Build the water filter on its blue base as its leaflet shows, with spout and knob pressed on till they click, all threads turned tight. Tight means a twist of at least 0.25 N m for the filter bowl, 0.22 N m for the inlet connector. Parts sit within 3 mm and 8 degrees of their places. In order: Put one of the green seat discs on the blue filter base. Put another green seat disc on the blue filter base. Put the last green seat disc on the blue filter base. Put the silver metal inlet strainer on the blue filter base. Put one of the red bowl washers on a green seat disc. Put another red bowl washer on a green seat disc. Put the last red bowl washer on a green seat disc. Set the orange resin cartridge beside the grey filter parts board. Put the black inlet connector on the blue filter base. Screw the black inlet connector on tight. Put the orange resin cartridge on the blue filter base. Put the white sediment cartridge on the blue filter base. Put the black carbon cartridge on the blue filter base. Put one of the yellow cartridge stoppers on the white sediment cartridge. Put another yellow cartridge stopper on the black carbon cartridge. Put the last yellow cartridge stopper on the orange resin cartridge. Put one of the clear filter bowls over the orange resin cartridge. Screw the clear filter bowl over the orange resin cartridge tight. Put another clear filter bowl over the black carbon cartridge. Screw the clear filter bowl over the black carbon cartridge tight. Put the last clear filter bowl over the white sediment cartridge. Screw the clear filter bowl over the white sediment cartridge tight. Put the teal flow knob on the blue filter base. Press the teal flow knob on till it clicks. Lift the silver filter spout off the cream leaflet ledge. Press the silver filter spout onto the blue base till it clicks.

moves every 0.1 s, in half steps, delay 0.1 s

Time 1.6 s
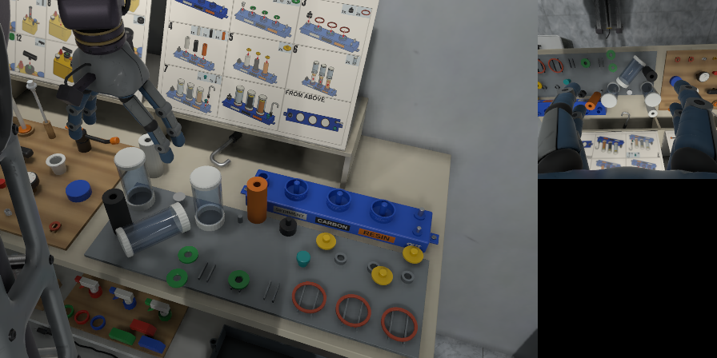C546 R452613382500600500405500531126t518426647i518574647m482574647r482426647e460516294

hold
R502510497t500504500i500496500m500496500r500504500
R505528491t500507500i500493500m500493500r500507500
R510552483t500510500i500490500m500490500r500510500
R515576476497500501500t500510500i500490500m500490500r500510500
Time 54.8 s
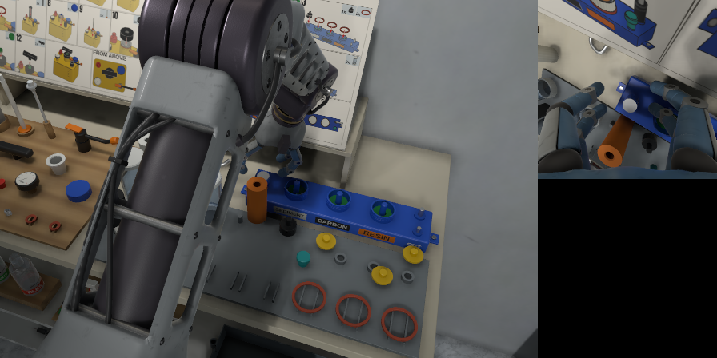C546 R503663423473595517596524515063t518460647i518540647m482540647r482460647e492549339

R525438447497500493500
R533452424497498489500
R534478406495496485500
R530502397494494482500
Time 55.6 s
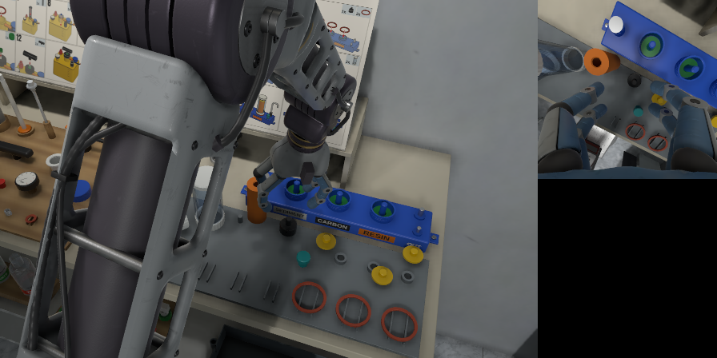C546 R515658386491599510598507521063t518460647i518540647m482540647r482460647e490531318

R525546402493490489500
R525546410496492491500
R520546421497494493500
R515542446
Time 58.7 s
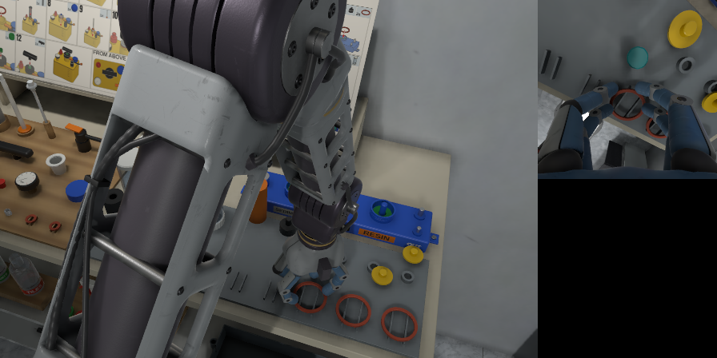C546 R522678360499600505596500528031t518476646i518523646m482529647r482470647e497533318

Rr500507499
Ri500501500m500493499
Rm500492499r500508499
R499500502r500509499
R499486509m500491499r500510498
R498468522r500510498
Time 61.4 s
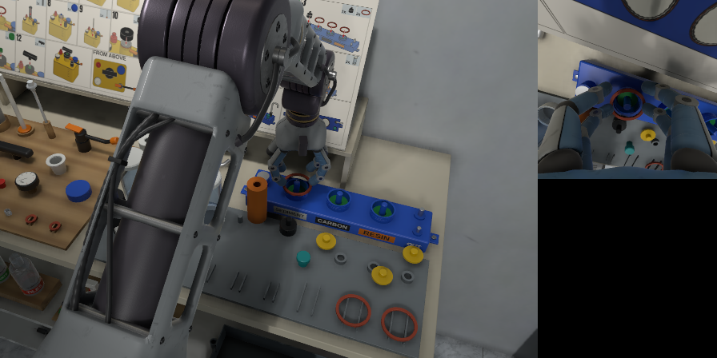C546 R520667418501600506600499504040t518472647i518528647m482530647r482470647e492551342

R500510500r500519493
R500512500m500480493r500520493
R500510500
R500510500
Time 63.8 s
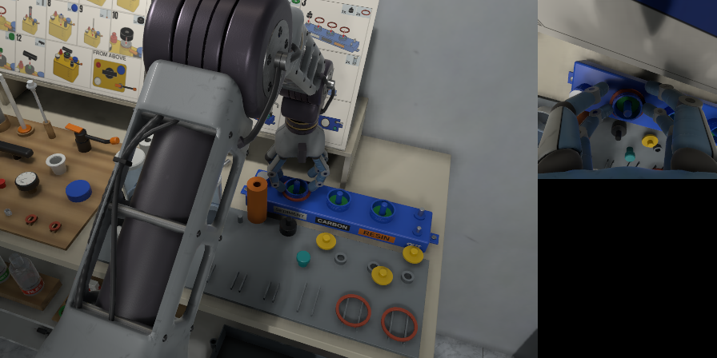C546 R520671418501600505600499504053t518465647i518534647m482530646r482470647e492553343

Rt500498500m500496499r500507498
R500502500m500498499r500505499
Rm500500499r500503499
Rm500502500r500501500
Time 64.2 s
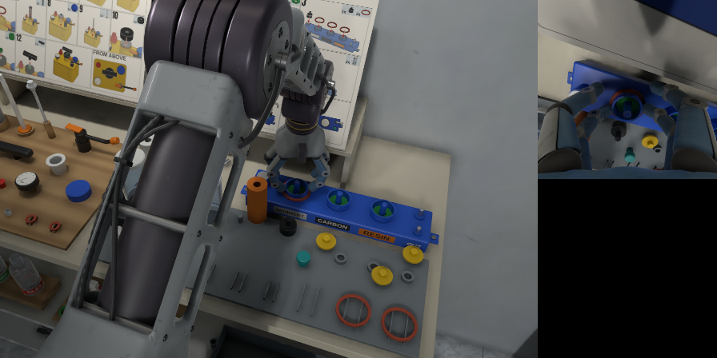C546 R520672418501600505600499504064t518460647i518540647m482530645r482470645e492554343

Rm500504500r500499500
Rm500505501r500498501
Rm500507501r500496501
Rm500507501r500495501
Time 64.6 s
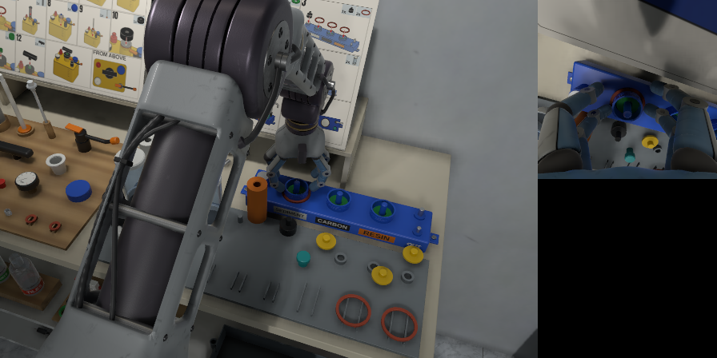C546 R520672418501600506600499504064t518460647i518540647m482533645r482468645e492554343

Rr500494501
Rr500494500
Rr500496500
hold
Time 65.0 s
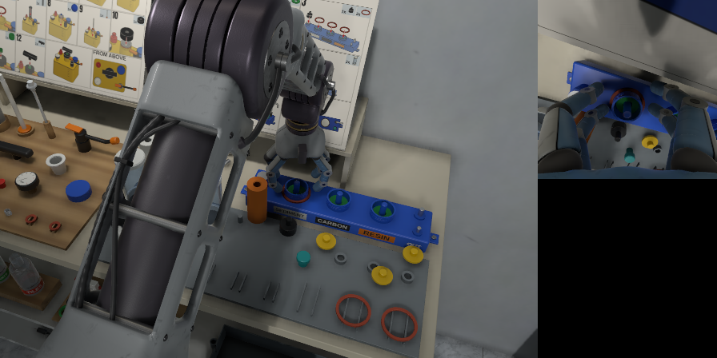C546 R520672418501600506600499504064t518460647i518540647m482540646r482462647e492554343

hold
R500498500
hold
hold
hold
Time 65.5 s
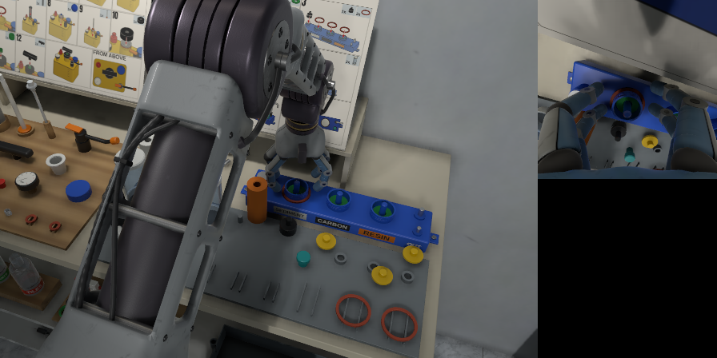C546 R520672418501600506600499504064t518460647i518540647m482540646r482460647e492554343

hold
hold
hold
R500498500
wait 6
R501490498
R503474495
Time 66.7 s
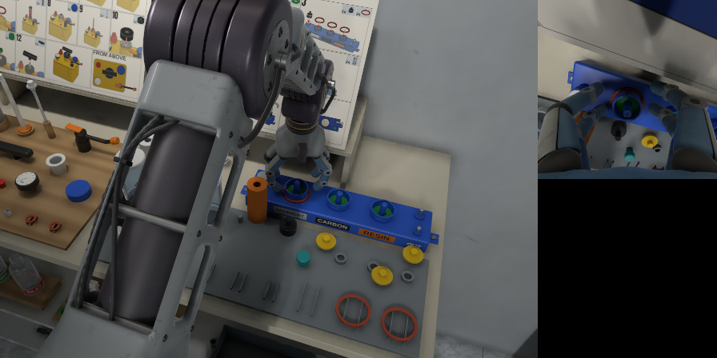C546 R520671418501600506600499504064t518460647i518540647m482540646r482460647e492553343

R515462476500506500500
R532458447500514500500
R548466426500524500500
R555482414500532500500
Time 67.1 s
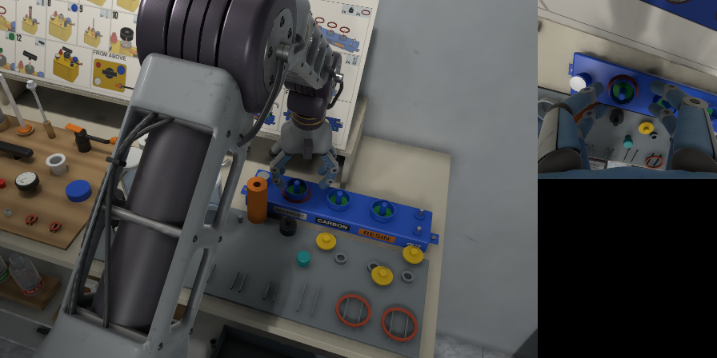C546 R525663410501600506600499496064t518460647i518540647m482540646r482460647e494545334

R558500409500536500500
R558508409500540500500
R556514412498542499500
R556516412498544499500
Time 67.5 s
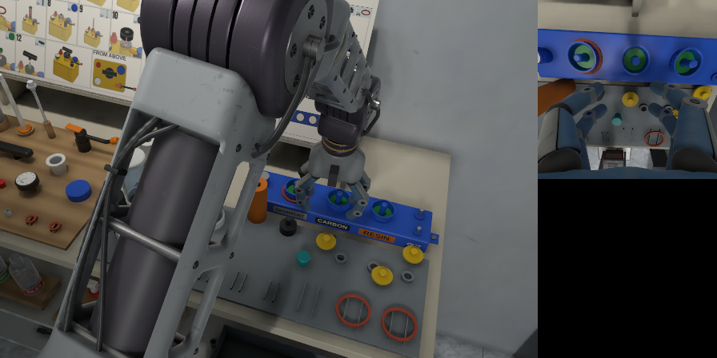C546 R535663392502600506596500472064t518460647i518540647m482540646r482460647e498539326

R556518412500544500500
R554520411500542500500
R554520411500540500500
R557520411500540500500
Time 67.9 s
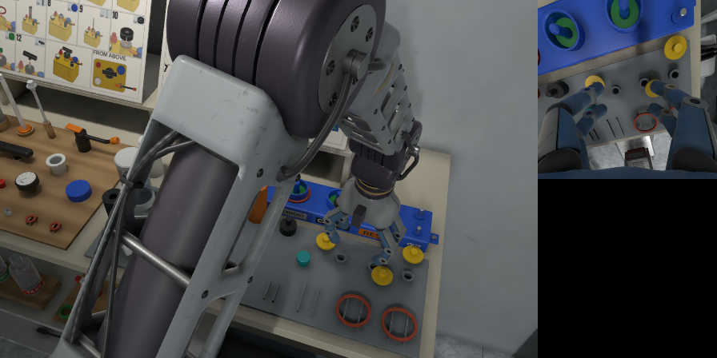C546 R548668370504600505580500439064t518460647i518540647m482540646r482460647e506536316

R558520413500536500500
R555520414497530501500
R547518428498520499500
R533518450500510500500
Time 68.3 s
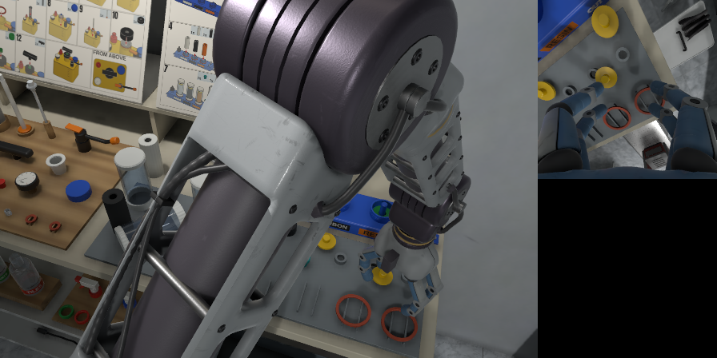C546 R559671353504600504563500423064t518460647i518540647m482540646r482460647e512536310

R518512474
R506506490
R501502498498500499500
R500500500
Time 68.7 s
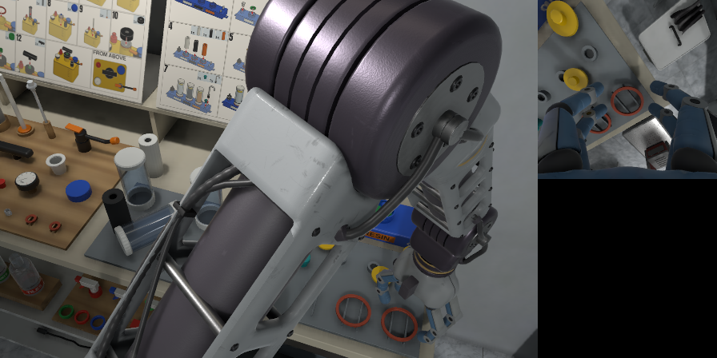C546 R564674346504600504560501420064t518460647i518540647m482540646r482460647e516537307

hold
R498508499
R498524499
R498528499
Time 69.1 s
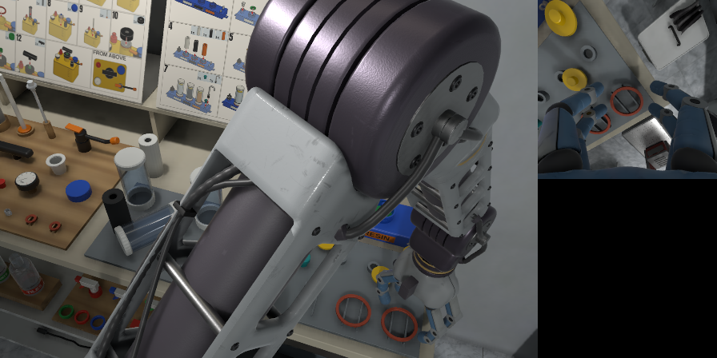C546 R563675345505600503560500420064t518460647i518540647m482540646r482460647e517538308

hold
R500502500
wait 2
Rt500504500i500496500m500497500r500503500
Rt500507500i500493500m500493500r500507500
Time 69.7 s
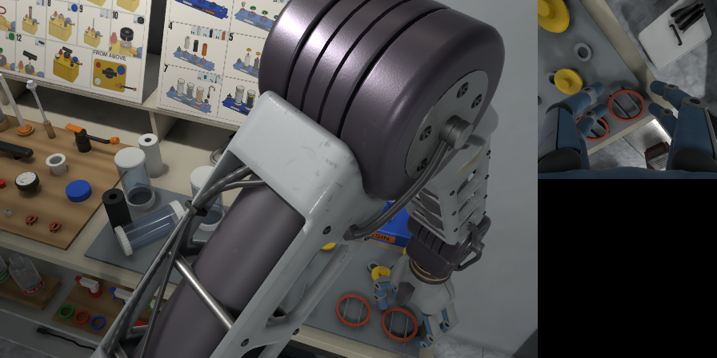C546 R563678345505600503560500420064t518460647i518540647m482540646r482460647e518539309

Rt500510500i500490500m500490500r500510500
Rt500511500i500489500m500488500r500511500
Rt500503499i500495499m500495499r500505499
Rt500503498i500494498m500493498r500508498
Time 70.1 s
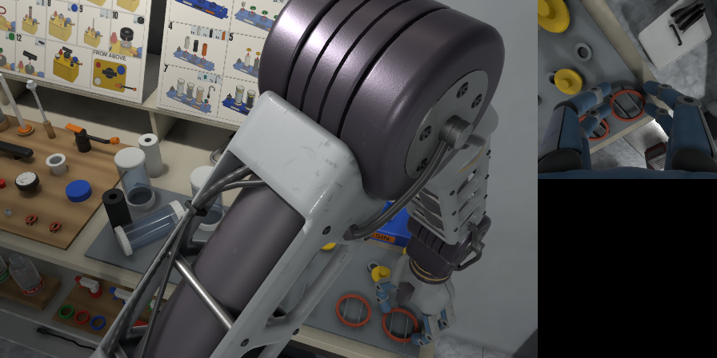C546 R563678345505600503560500420040t518472647i518528647m482532647r482468647e518539309

Rt500506499i500491498m500488498r500513498
Rt500508499i500490498m500488498r500513498
Rt500507499i500491499m500487498r500513498
Rt500504499i500494499m500486497r500514497
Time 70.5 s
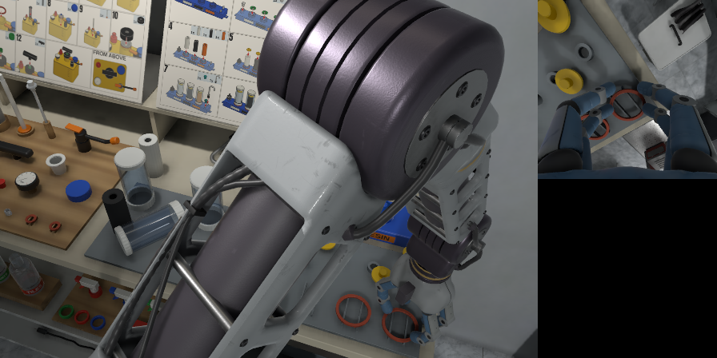C546 R563678345505600503560500420026t518478645i518520644m482530646r482470646e517539309

Rt500495501i500507502m500496500r500504500
Rt500494502m500495500r500505500
Rm500494500
Rm500493500r500506500
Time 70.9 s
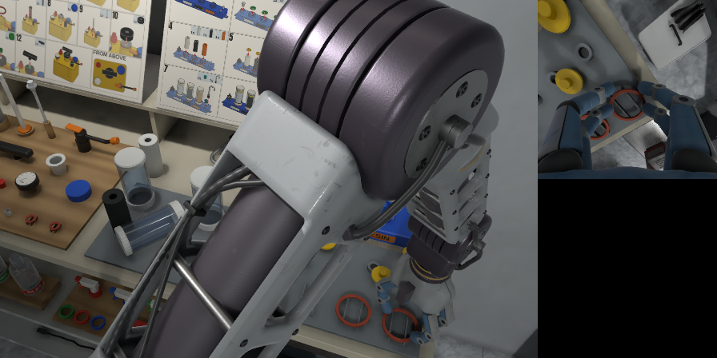C546 R563678345505600503560500420034t518474646i518525646m482530647r482470647e517539309

Rm500492500r500507500
Rm500492500r500508500
R500496504m500491499
R499482509r500509499
R500468531498502499500m500490498
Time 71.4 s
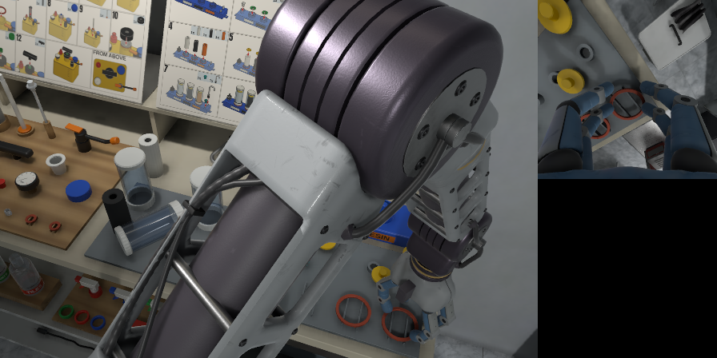C546 R563676346505600503560500420035t518474647i518526646m482529648r482470648e516538308

R503460560500504500500m500490498r500510497
R502462585500506500500m500489498r500511497
R502466597500508500500m500489497
R501472602500510500500m500488497r500512496
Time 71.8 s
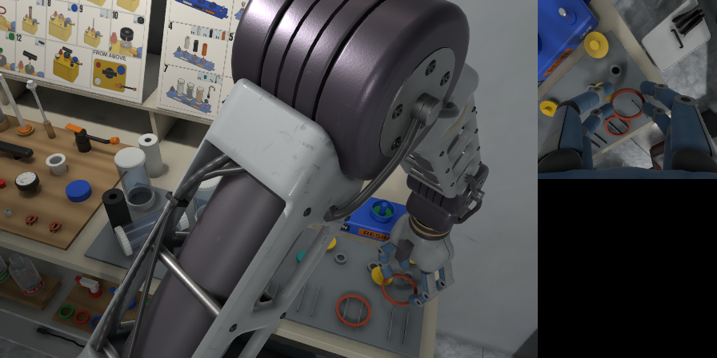C546 R564668363505600502556499417035t518474647i518526646m482529648r482471648e513539314

R503474603500512500500m500487496r500513496
R502476604500512500500
R501480606500510500500m500486496r500514496
R503490603503510499500m500485496
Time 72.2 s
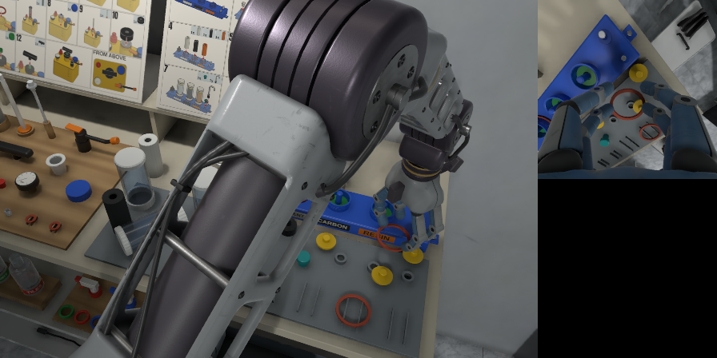C546 R565663383505600502549499413035t518474647i518526646m482530648r482471647e512544322

R503504595503508499500r500515495
R501516571m500484495r500516495
R500530538500502500500m500483495
R501528510r500517495
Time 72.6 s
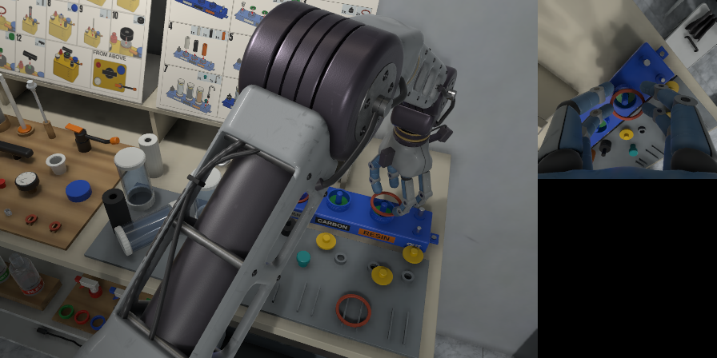C546 R566665401505600502545499411035t518474647i518526646m482530647r482471647e514557334

R500516500m500482494r500518495
Rm500481494
Rr500519494
Rm500480493r500520494
